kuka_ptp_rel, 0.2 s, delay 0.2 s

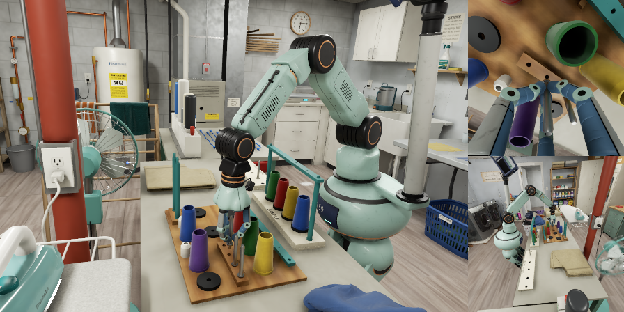R joints -24 37 91 -5 44 -74, 485 221 81, 0 0 -100, -19 98 0, 5, tips 0 -9 147, 10 6 146, -9 6 146. Torso joints 270. Base. Camera 683 919 525, -26 -92 -29, -97 26 5

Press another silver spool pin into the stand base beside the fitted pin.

PTP_REL {A1 4.27, A2 -4.12, A3 3.93, A4 0.81, A5 -0.21, A6 -2.31}
GRIP(0.0)
